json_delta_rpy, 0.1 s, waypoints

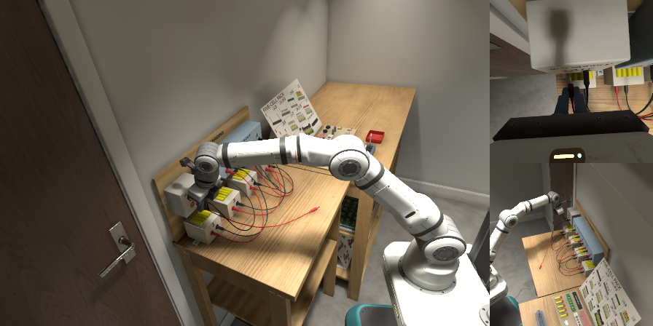R 779 -26 173, 32 -13 -94, -38 -92 0, 10. Base. Camera 454 681 821, 18 -81 -55, -98 -14 -12

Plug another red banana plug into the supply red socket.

{"arm": {"position": {"x": 7.2, "y": -2.5, "z": 0.6}, "grip": 0.00}, "base": {"forward": -0.7, "left": 0.0, "turn_left": 0.0}}
